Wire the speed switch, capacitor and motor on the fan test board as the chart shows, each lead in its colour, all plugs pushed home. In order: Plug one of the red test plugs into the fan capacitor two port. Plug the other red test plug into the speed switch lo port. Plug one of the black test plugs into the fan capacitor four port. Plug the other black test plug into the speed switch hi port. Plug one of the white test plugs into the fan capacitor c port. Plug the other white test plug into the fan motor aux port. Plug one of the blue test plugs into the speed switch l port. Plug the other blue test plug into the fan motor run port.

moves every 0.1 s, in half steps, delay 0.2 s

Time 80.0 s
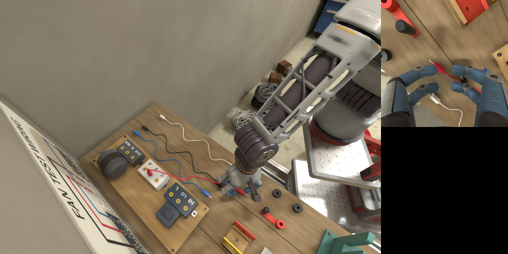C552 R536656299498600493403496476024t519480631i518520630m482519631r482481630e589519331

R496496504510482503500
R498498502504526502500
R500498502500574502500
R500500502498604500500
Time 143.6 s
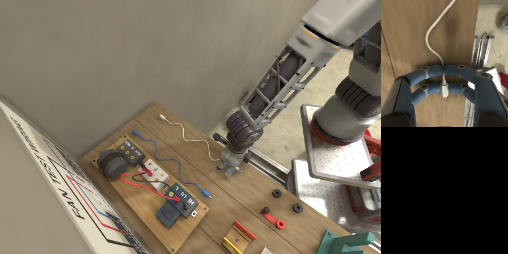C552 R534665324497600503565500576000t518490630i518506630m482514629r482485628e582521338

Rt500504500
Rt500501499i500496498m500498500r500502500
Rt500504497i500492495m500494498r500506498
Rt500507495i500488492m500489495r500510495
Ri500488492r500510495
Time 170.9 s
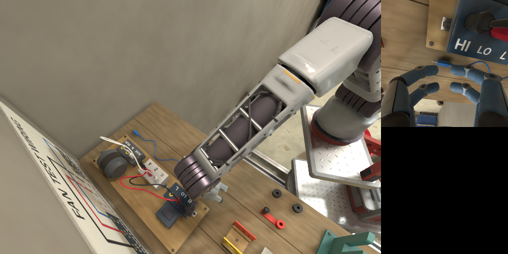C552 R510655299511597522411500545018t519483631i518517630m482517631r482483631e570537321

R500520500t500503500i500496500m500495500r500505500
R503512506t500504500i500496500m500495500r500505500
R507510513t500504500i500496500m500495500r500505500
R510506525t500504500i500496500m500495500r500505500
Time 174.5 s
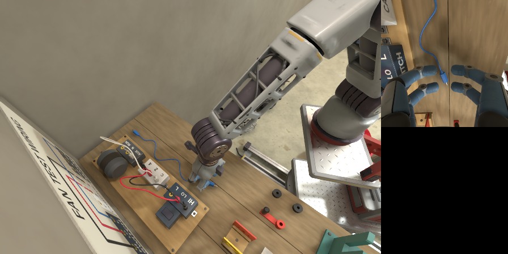C552 R510655309497600503565500576023t519480631i518519630m482520631r482481631e576527333

R493530495500472500500
R495536494500480500500
R498538498
R500530500500496502500
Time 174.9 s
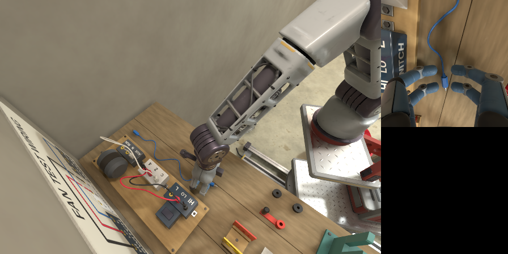C552 R509660308497600502546500589023t519480631i518519630m482520631r482481631e573530331

R500520500
R502510500r500499501
Rr500498501
R502510500500500500500m500500502r500498502
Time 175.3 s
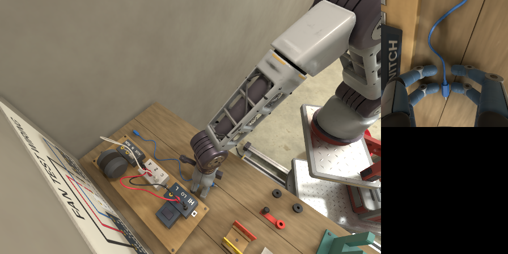C552 R508665308496600502542500591023t519481630i518519630m482520629r482482629e571533330

Rt499500500
hold
Rt500503501i500497501m500498502r500501502
Rt500505500i500495500m500496501r500503501
hold
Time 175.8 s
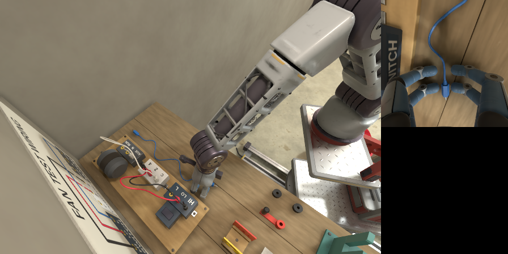C552 R508665308496600502542500591023t518481630i518519630m482519629r482482629e570533330

Rt500504500i500495500m500496501r500504501
Ri500495500m500497501
R502508502t500503501m500497502r500503502
Ri500496501m500497502r500503502
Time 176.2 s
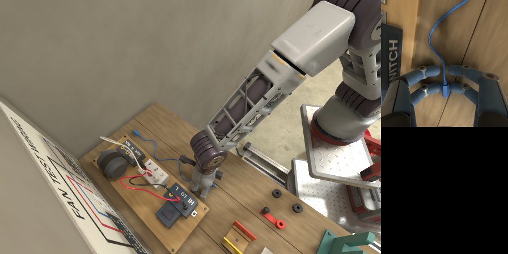C552 R509665307496600501542500591012t518486630i518514630m482515629r482485629e570533330

Rt500503500i500496500m500502501r500499501
Rt500504500i500495500m500502501
Rt500504500i500495500r500498501
Rt500504500i500495500
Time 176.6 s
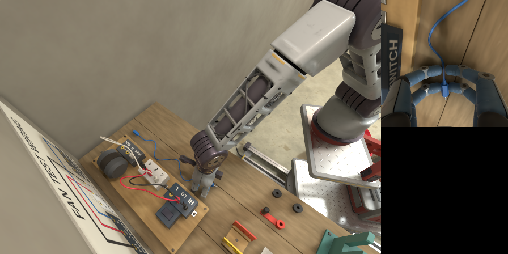C552 R509665307496600501542500591005t518489631i518509631m482514630r482486630e571532330

Ri500495500
Rt500504500i500495500
Rt500501499i500497498m500499500r500501500
Rt500504497i500492495m500494498r500506498
Rt500507495i500488492m500489495r500511495
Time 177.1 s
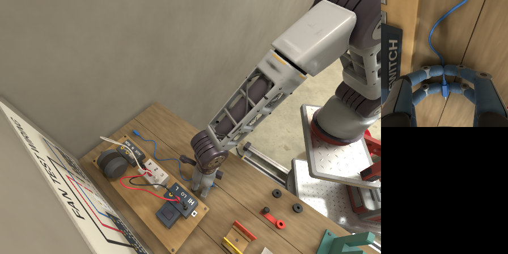C552 R509665308496600502542500591000t518492631i518506631m482515629r482485629e571532330

R500504500
R500494500i500488493
R500484500
R500476500
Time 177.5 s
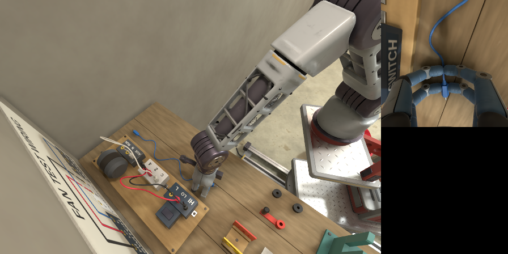C552 R509665308496600502542500591000t518492630i518506630m482513629r482487629e571533330

R500476500t500508495
R500480500
R500484500r500510495
R500490500
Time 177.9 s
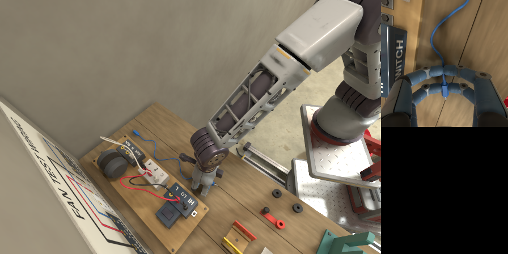C552 R509661308496600502542500591000t518492630i518506630m482513629r482487629e572531331

R500494500m500490495
hold
hold
hold
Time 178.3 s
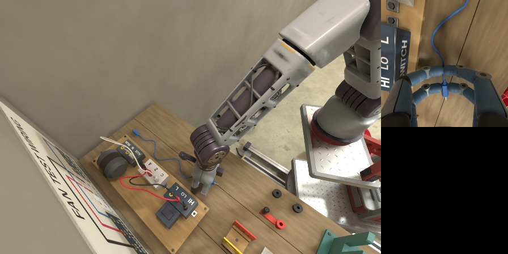C552 R509659308496600502542500591000t518492630i518506630m482513629r482487629e574529331

R498488500499492508500
R498476500498484518500
R496466498497478526500
R494470499497474530500
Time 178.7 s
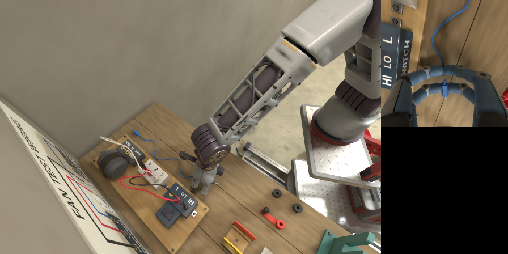C552 R508657308492600501538502592000t518492630i518506630m482513629r482487629e574529331

R490470499497472530500
R490474497497472530500
R488476497497474528500
R488478497495474529500
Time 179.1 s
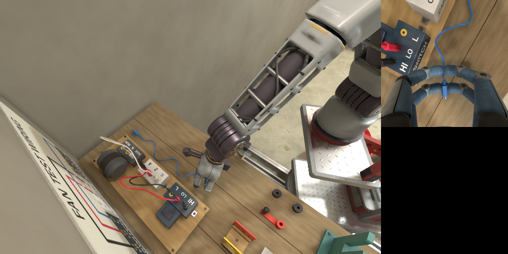C552 R506651307473596496520510597000t518492630i518506630m482513629r482487629e582522334

R486480499495474529500
R486482499495472529500
R484484500495472529500
R482484500493472529500i500488492
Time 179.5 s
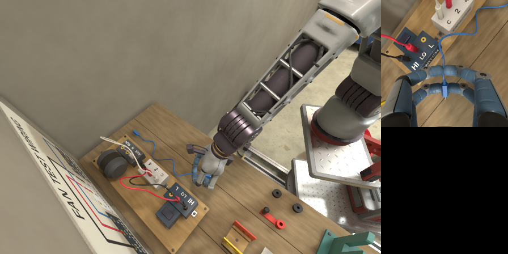C552 R503647306456589486499515599000t518492630i518506630m482513629r482487629e587518337

R484486498491472529500
R484486496489472527500
R482488498489472527500
R480488498489474527500
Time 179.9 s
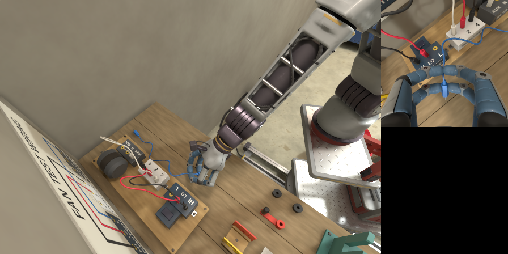C552 R500643305443577472477518596000t518492630i518506630m482513629r482487629e587517340

R478488498487474527500
R478488498485474528500
R480490498484474526500
R480488498484474526500
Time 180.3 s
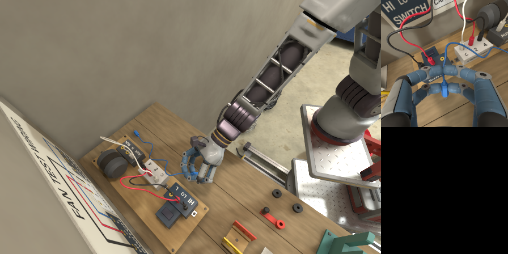C552 R495640304437563455456519588000t518492630i518505630m482513629r482487629e583519343

R480490498482474526500i500488493
R478490498480474526500
R478490498480476526500
R478490498480476526500
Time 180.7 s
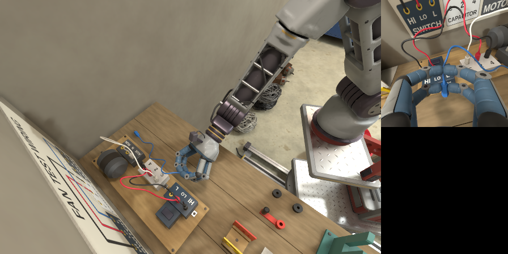C552 R491637303437546437438519576000t518492630i518505630m482513629r482487629e576524348

R479494494478476526500
R479496490478476526500
R478498484480476526500
R476500478480474526500
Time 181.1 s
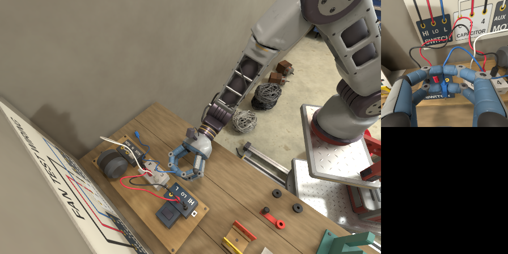C552 R487635302443525422423516562000t518492631i518505630m482513629r482487629e565532353

R475504470482476524500
R474508464484476524500
R480510464488480519500
R483512469491486515500
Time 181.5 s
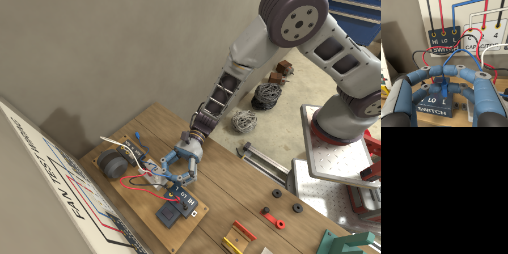C552 R483634297454505411412509546000t518492631i518505630m482513629r482487629e555545354

R492508481
R495506492498498502500
hold
hold
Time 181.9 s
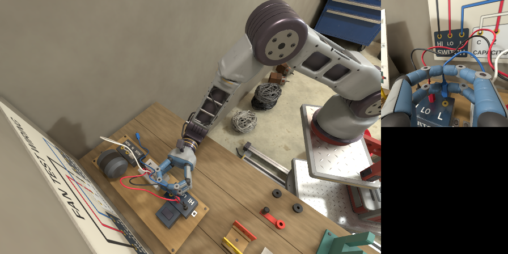C552 R480636291462497408408503538000t518492631i518505630m482513629r482487629e549554352

hold
hold
hold
hold
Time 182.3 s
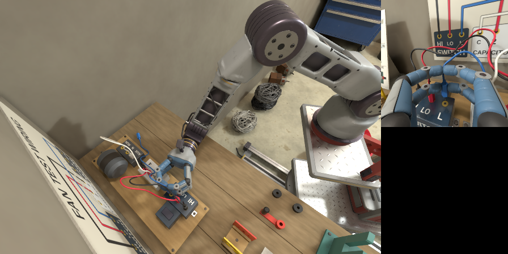C552 R480636291462497408407503538000t518492630i518505630m482513629r482487629e548555352

hold
hold
hold
hold
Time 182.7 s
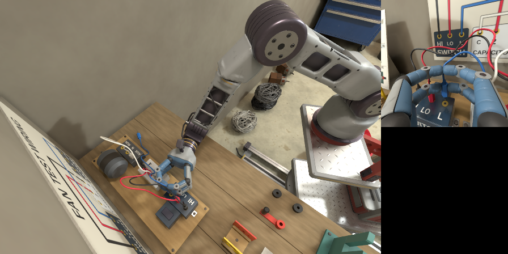C552 R480636291462497408408503538000t518492631i518505630m482513629r482487629e548555352

R502506498498500500500
R502510496496500502500
R502512496
R500510498
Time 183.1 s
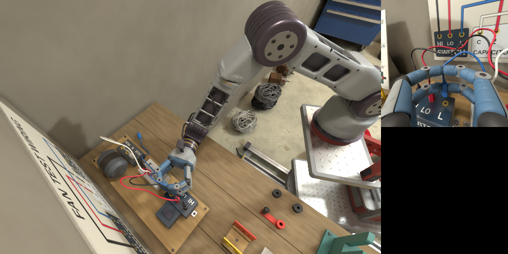C552 R480636291462497408408503538000t518492631i518505630m482513629r482487629e548555352

R500512500
R500514500
R500514500
R500512500
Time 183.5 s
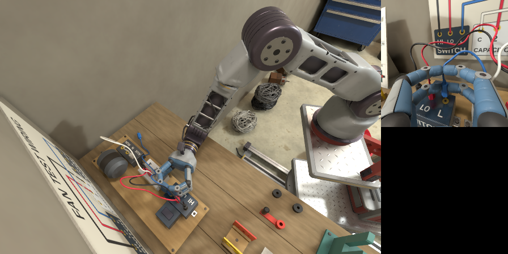C552 R480639291462495408407503538000t518492631i518505630m482513629r482487629e547557351

R500510500
R500508500
hold
hold
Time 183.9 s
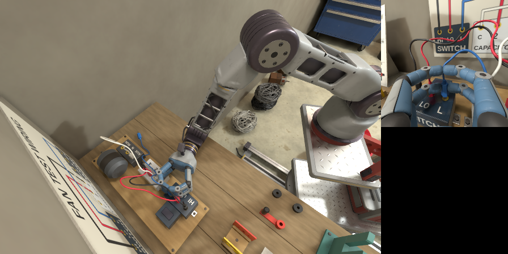C552 R480641291462495408407503538000t518492631i518505630m482513629r482487629e546559351

R500508500t500510494i500485491m500488494r500513494
R500512500t500515490i500479484m500480488r500520488
R500518500t500517487i500476480m500478485r500523485
R502520500i500475480m500478485
R502524500t500515489i500477483m500480488r500521488
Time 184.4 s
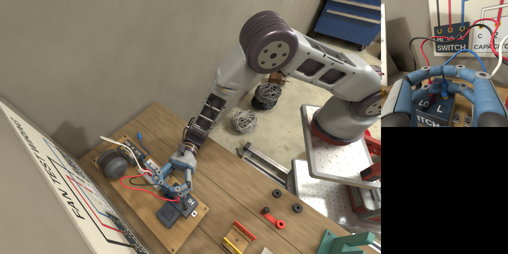C552 R480642291462495408407503538000t518492631i518505631m482512629r482487629e546560351

R500522500t500513491i500481486m500484491r500517490
Rt500510493i500484489m500487494r500513493
R500516498t500509494i500487492m500490496r500511495
Rt500506496i500491494m500494498r500507497
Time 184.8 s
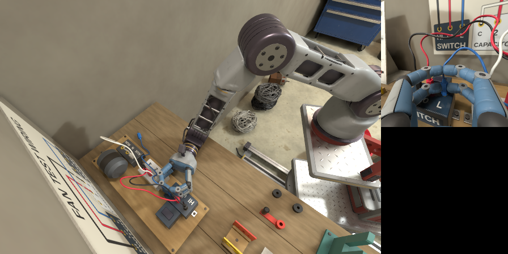C552 R481643291462495408408502538000t518492631i518505631m482512628r482488629e545561352

Rt500504497i500494496m500497500r500504499
hold
hold
R500506496
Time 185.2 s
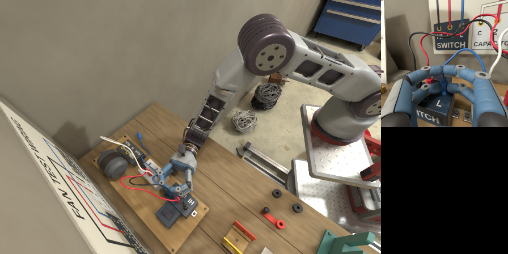C552 R481644292462495408408502538000t518492631i518505631m482511629r482487629e545561352

R500502496t500502498i500496497m500499500r500503499
R500502496t500496499i500505499m500503501r500499500
R500502496t500490499i500513499m500507501r500494501
Rt500490500i500514500m500507502r500493502
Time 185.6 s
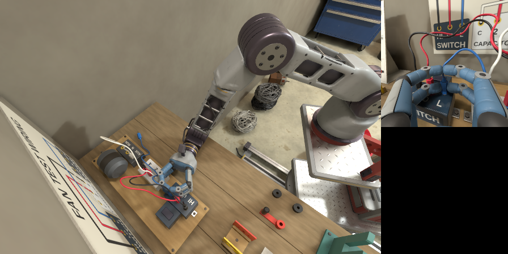C552 R481644292462496408408503538000t518491631i518505631m482512629r482487629e545561352

Rm500507502
Rm500503501r500496501
R500500498r500496501
hold
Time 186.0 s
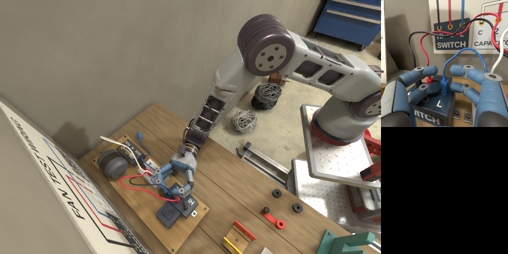C552 R481644291462495408407503538020t518481631i518518631m482519630r482483630e545561352

Rr500496502
R505494510502502498500
R513486529503506494500r500496502
R518476540509514493500r500498501
R516472539520520494500r500501500
R515466529528522495500r500502499
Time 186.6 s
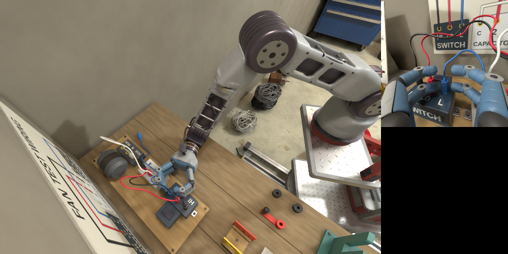C552 R482643293461497408408504539023t518480631i518520631m482520631r482479631e546559353

R512466523532522497500
R508470519534520499500
R502478520536520499500
R496482522536520497500
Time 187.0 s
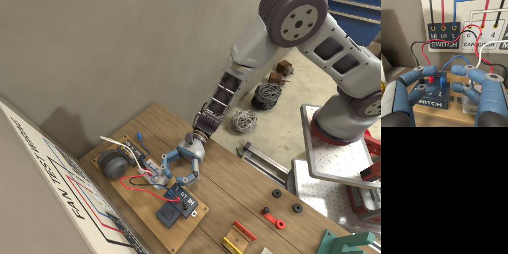C552 R484637300448513416415499553023t518480631i518520631m482520631r482480631e556543354

R494484523536520497500
R492486525536520497500
R492490525536520495500
R491492529535520493500
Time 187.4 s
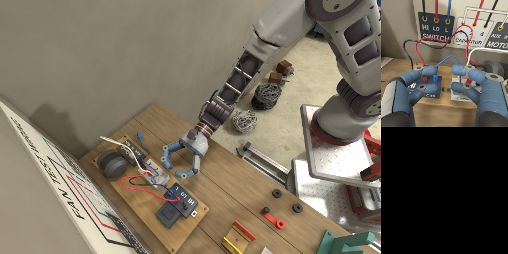C552 R484634304438530427422488561023t518480631i518520631m482520631r482480631e568530352

R489492529535520493500
R485492532535520491500
R483494532533520487500
R483496532533520485500
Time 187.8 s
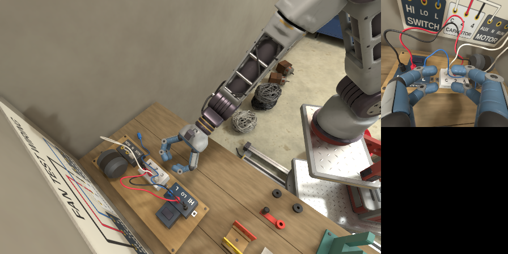C552 R482633310431548446430475567023t518480631i518520631m482520631r482480631e577522350

R481496534531522483500
R481496534528520479500
R478496538528522477500
R476498540526522473500
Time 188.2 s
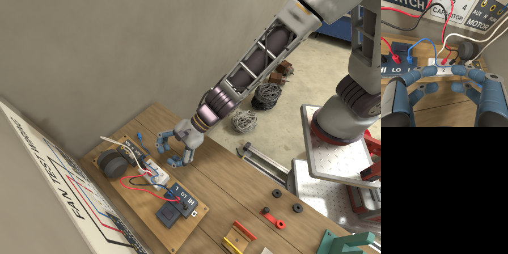C552 R478632319431566471437464569023t518480631i518520631m482520631r482480631e582519347

R478500538521520472500
R478502538515518468500
R476506539513518467500
R476512539509518465500
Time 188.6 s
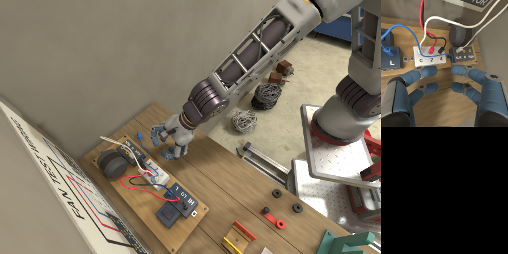C552 R474632327441580493441463571023t518480631i518520631m482520631r482480631e581520346

R477514536507518463500
R480518538502516462500
R479524534498514462500
R479532534494512462500
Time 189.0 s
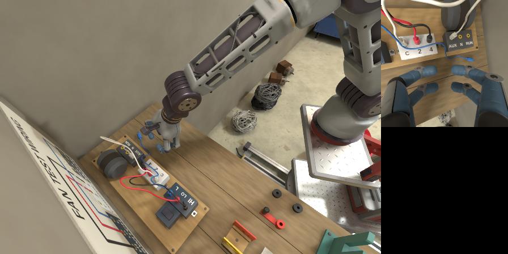C552 R470634335462592505442472576023t518480631i518520631m482520631r482480631e573527346

R479540532493510465500
R483544528491508469500
R488540521492506475500
R493530513494502484500
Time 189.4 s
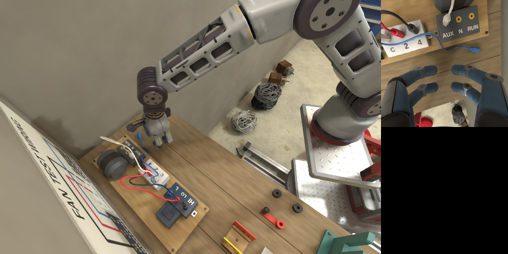C552 R467639341484599505443487581023t518480631i518520631m482520631r482480631e560539349

R497516506497500492500
hold
hold
hold
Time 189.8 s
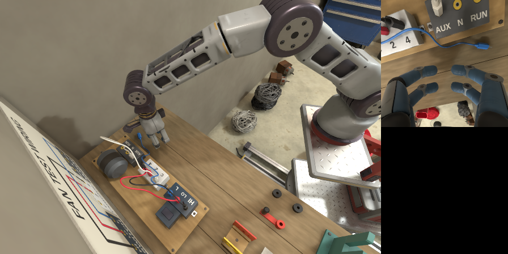C552 R465647345500600500445500583023t518480631i518520631m482520631r482480631e552549351

B504497500
B516491500
B531484500
B543478500
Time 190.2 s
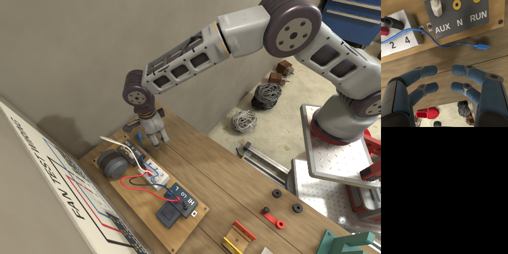C552 R464647345500600500445500583023t518480631i518520631m482520631r482480631e552549351

B547475500
B544477500
B533482500
B518490500
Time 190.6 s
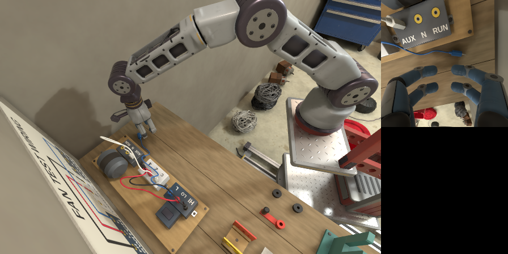C552 R450647358500600500445500583023t518480631i518520631m482520631r482480631e539549362

hold
hold
hold
R500502500
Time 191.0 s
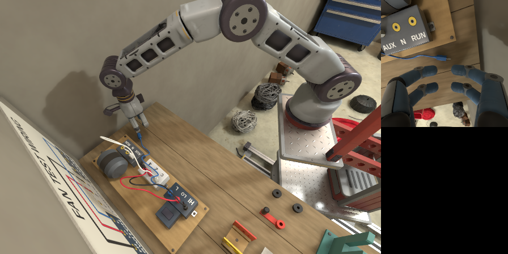C552 R444647363500600500445500583023t518480631i518520631m482520631r482480631e531549370

hold
hold
hold
R496512496505500493500t500502500i500497500m500497500r500502500
R493526491509500487500t500505500i500495500m500495500r500505500
